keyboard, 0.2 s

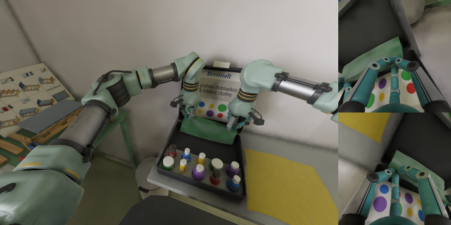R 275 379 412, 3 100 8, -94 0 34, 8, tips 0 -7 147, 16 9 147, -7 7 148. L 88 373 480, 3 100 8, -94 0 34, 1, tips 0 3 148, 3 -8 148, -13 -7 145. Base. Head 20 36. Camera 475, 0 59 81, 100 0 0

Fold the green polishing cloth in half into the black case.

R> a3 f5 s8 k1 x4 L> a3 f6 s8 k1 j1 x1
